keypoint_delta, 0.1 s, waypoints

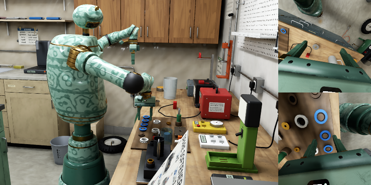R 38 485 1362, 0 100 -1, -99 0 10, 53. L -41 232 1830, 0 100 0, -4 0 100, 110. Base. Camera 542, 0 24 97, 100 -1 0

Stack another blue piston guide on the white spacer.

R500503499500501501500501500 L500500500 B500500499
